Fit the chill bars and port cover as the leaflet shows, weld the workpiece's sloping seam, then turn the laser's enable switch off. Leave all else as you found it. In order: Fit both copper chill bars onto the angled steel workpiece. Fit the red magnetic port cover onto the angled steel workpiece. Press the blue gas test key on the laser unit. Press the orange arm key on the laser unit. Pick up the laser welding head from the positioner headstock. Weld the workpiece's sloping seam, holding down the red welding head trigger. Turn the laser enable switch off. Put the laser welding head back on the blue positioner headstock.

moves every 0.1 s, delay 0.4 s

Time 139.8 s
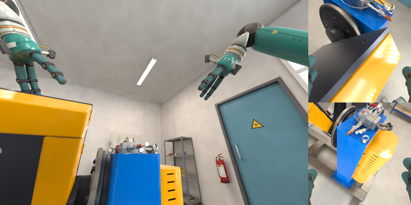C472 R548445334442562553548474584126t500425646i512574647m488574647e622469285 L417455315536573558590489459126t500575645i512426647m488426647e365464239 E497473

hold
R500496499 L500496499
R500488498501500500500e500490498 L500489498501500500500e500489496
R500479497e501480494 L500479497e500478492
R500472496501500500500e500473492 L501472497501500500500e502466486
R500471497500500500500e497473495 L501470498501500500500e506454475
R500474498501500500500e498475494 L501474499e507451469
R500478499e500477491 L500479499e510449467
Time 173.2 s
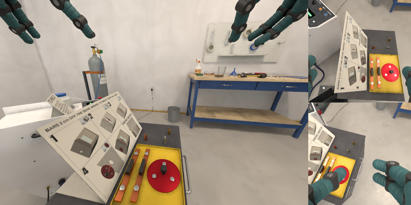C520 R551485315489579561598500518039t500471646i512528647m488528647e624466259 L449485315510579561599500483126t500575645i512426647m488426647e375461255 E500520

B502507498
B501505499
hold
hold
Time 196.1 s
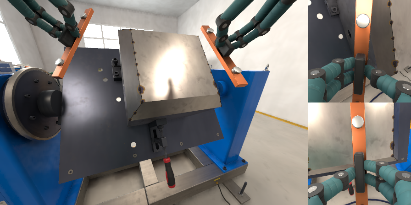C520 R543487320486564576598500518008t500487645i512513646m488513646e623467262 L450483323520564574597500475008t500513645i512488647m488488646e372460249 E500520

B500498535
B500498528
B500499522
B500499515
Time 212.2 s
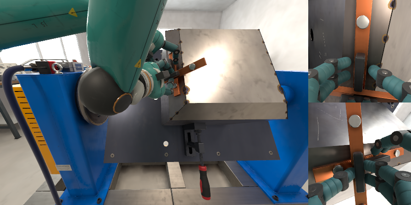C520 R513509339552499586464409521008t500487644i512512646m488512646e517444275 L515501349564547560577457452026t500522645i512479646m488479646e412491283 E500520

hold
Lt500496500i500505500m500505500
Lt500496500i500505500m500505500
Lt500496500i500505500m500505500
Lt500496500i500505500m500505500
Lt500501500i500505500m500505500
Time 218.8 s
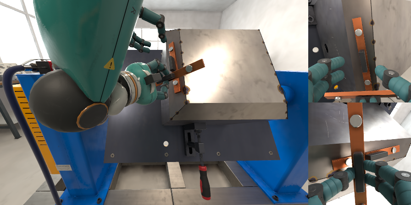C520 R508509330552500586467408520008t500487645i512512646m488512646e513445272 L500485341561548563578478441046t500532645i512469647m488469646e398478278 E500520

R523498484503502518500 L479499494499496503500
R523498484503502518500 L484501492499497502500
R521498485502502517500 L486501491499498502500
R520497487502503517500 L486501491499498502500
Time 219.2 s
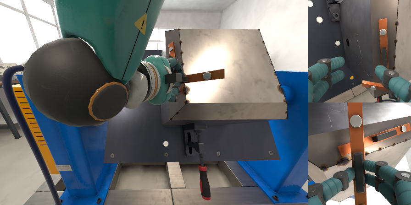C520 R517510323552510585491402517008t500487645i512512646m488512646e520438275 L485482342545558568588485454046t500532645i512469647m488469646e393471275 E500520

R518495490503503518500 L486502490499497502500e490493491
R515493493503502518500 L486502490499497502500
R513491496503502518500 L486501491499498502500
R510489499503502517500 L487501491499498502500
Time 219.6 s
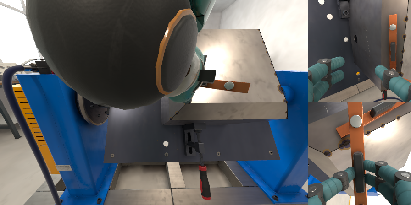C520 R527509317550521584518403514008t500487645i512512646m488512646e531432277 L478482338541560569590487458046t500532645i512469647m488469646e388469271 E500520

R506488503502502517500 L486502491499498502500
R504486506502502518500 L486502490499497502500
R503484508503502518500 L486501490498497502500
R501483510503502517500 L487501490498498502500
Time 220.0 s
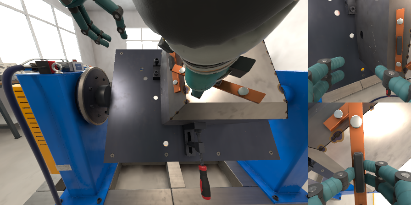C520 R533506314546531583545411509008t500487645i512512646m488512646e544426278 L472483334537562569592489462046t500532645i512469647m488469646e384466267 E500520

R500483510503502517500 L486502491499498502500
R500483510503502518500e530491490 L486502491499498502500
R500483510503501518500e530492489 L486502491499498502500
R500482510503501518500e530495489 L486501490499498502500
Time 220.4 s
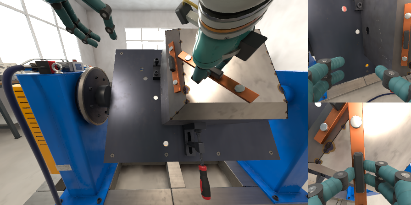C520 R535501317538540583567426504008t500487645i512512646m488512646e558421276 L465483330532564569593491465046t500532645i512469647m488469646e380465262 E500520

R501484510502502518500e530498490 L486503490499497502500
R500482511503502518500 L486500491500497502500
R500483510503501517500 L486502491499498502500
R500484510503501517500 L486502491499498502500
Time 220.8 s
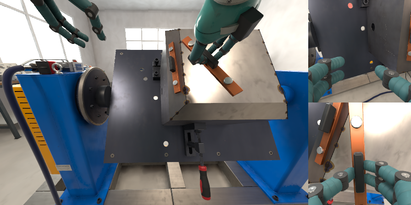C520 R535494322529546584585447500008t500487645i512512646m488512646e572417272 L459485326528566569595493468046t500532645i512469647m488469646e376463257 E500520

R500484510503502518500 L486501491499497502500
R500487511502502518500 L486502491
R500493514502501513500 L486502490499498502500
R500499516502500508500 L486502490499497502500
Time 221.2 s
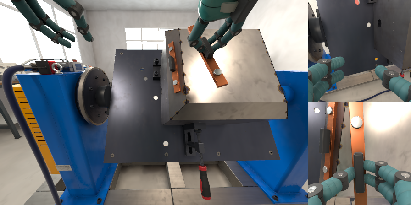C520 R535487327518549585596471496008t500487645i512512646m488512646e584417268 L453485322524568570596496472046t500532645i512469647m488469646e373461251 E500520

R499506518501500505500e501507505 L486502491499497502500
R499510519e495507508 L487502492499498502500
R499510516 L489501493499499501500
R500508511 L492501494499499501500
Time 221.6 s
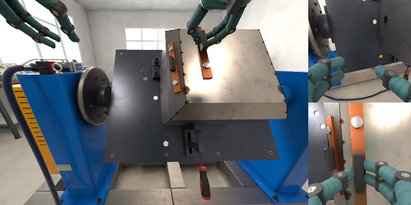C520 R535483332509549587600493493008t500487645i512512646m488512646e594420265 L447486318519569570597498476046t500532645i512469647m488469646e369458245 E500520

R500503505 L496500497
R500500502 L499500499
hold
hold
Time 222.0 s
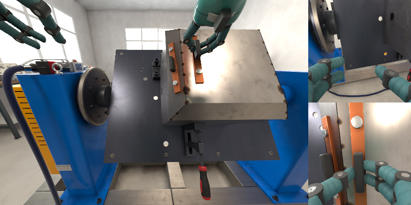C520 R535487340507549587600497493008t500487645i512512646m488512646e593423268 L441487315516570569598499479046t500532645i512469647m488469646e367456238 E500520

hold
hold
hold
L500501500
hold
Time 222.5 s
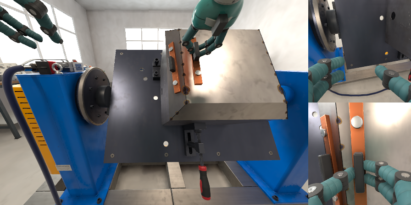C520 R535488341507549587600497494008t500487645i512512646m488512646e593424269 L441487314515571569598500479046t500532645i512469647m488469646e367455237 E500520

Rt500521490i500481491m500482492
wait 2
R500500503501498501500
R500501507503496502500
R500502509503495502500
R500502509503495502500
R500501505
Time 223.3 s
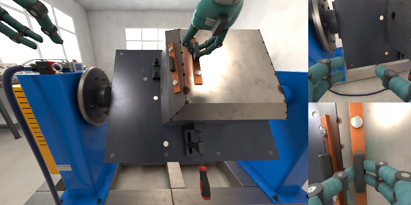C520 R535488341507549587600497494008t500487645i512512646m488512646e593424269 L441488314515571569598500479046t500532645i512469647m488469646e367455237 E500520

R500500501501499500500
hold
hold
hold
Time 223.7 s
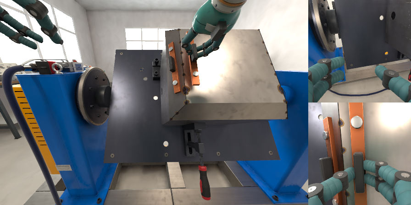C520 R535489345500546589600499500008t500487645i512512646m488512646e596427270 L441488314515571569598500479046t500532645i512469647m488469646e367455237 E500520

R500500501
R500501503
R500502504
R500502504
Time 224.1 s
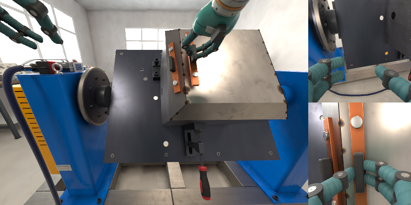C520 R535490345500545589600499501008t500487645i512512646m488512646e597428270 L441488314515571569598500479046t500532645i512469647m488469646e367455237 E500520

R500502503
R499502503
R500499499
hold
